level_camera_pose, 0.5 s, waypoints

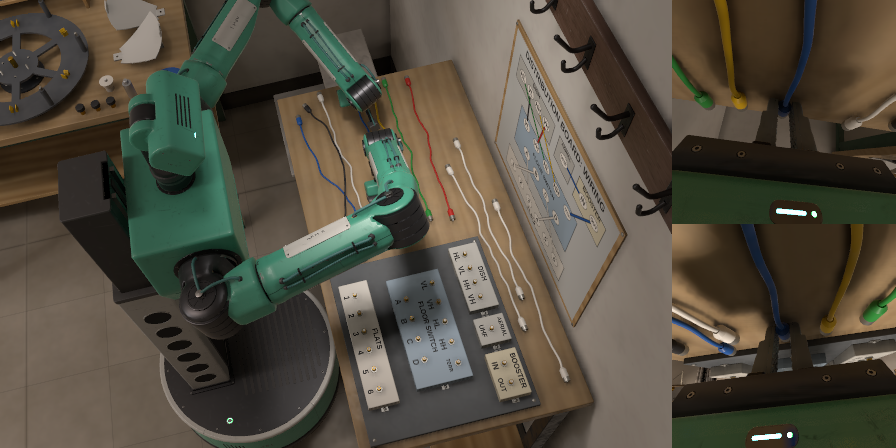R 17 1537 869, 13 76 -64, 98 1 21, 14. L -80 1537 1294, -15 76 63, -97 0 -23, 14. Base. Camera 1542, -7 87 49, 100 9 0
R504884467513576436598501521014 L480884574485576563403500477014 B500500500

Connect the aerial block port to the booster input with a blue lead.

R506864463508593464598499521000 L482864569492593536403501477000
